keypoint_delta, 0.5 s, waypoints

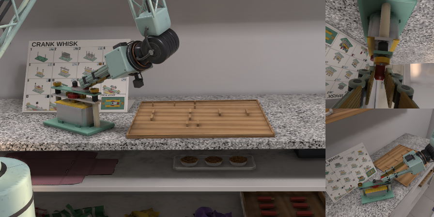R -257 321 1508, -72 41 56, -63 -5 -78, 22. Base. Camera 492, -1 27 96, 100 3 0

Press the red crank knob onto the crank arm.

R499491501488504481515506516 B500500500
